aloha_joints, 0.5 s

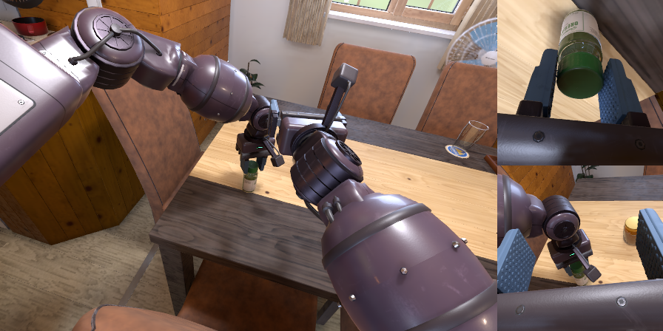R joints 112 22 -65 83 -157 27 -120, 718 297 364, 49 87 -9, 87 -49 0, 94. L joints -58 144 54 68 124 -60 -90, 743 459 100, 0 -1 -100, -99 15 0, 39. Torso joints 126. Camera 414 0 587, 43 62 -66, 87 -49 10
[-1.007, 2.513, 0.939, 1.180, 2.169, -1.041, -1.574, 0.42, 1.949, 0.375, -1.129, 1.455, -2.738, 0.479, -2.102, 1.00, 0.126]

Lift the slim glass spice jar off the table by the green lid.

[-0.945, 2.481, 0.947, 1.208, 2.147, -1.099, -1.642, 0.30, 1.948, 0.377, -1.128, 1.459, -2.740, 0.482, -2.101, 1.00, 0.126]
